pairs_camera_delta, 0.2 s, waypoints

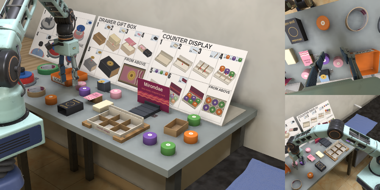R -323 -69 1826, 0 92 40, -78 -25 57, 64. Base. Camera 739, 0 -92 -40

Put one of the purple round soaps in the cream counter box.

position x=+19 y=-1 z=+0 rotation rx=+0.0 ry=-6.4 rz=-2.8 | base forward=+0 left=+0 turn_left=+0.0
